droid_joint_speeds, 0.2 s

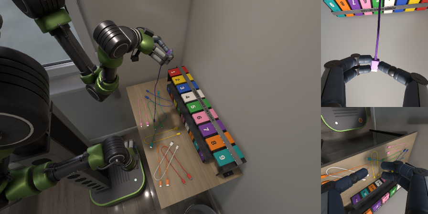R joints -4 -46 136 -9 -79 -77, 231 -157 176, 24 53 -81, 0 84 54, 25, tips 0 -22 130, 12 21 130, -12 21 130. L joints -53 15 141 -81 -111 -91, 461 20 551, 82 -10 -56, 16 98 6, 11, tips 0 15 128, 12 -13 130, -12 -13 130. Torso joints 782. Base. Camera 260 -436 910, 20 54 -82, 95 -33 1

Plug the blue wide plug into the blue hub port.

[0.00, 0.00, 0.00, 0.00, 0.00, 0.00, 0.80, 0.000, 0.000, 0.000, 0.000, 0.000, 0.000, 0.000, 0.000, 0.000, 0.00, 0.00, 0.00, 0.00, 0.00, 0.00, 1.00, 0.000, 0.000, 0.000, 0.000, 0.000, 0.000, 0.000, 0.000, 0.000, 0.000, 0.000, 0.000, 0.00]
